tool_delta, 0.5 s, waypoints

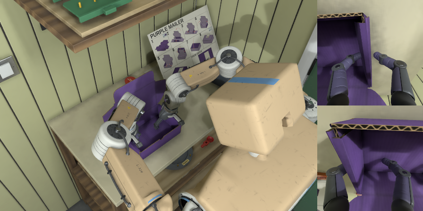R 22 1033 837, -17 96 23, -77 2 -64, 57, tips 0 -37 146, 0 37 147. L -130 1019 702, -8 99 12, -76 2 -65, 27, tips 0 16 144, 0 -27 145. Base. Camera 1053, 0 74 67, 100 0 0

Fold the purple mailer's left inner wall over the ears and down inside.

R503499507503501499509t500499500i500509502 L500507503498500500477t500495498i500519495 B500500500
